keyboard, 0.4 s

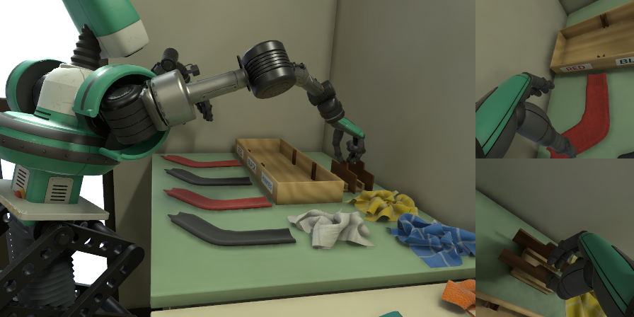R 338 288 1111, -1 100 -1, 99 1 16, 14, tips 16 34 123, 23 62 124, 6 64 124, -10 40 65, -21 39 59. L -130 217 1295, 0 100 0, -68 0 -73, 96, tips 15 12 123, 21 -106 124, 4 -106 125, -13 -107 122, -28 -104 102. Base. Camera 377, 1 26 97, 100 -4 0

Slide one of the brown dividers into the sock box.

R> f10 z8
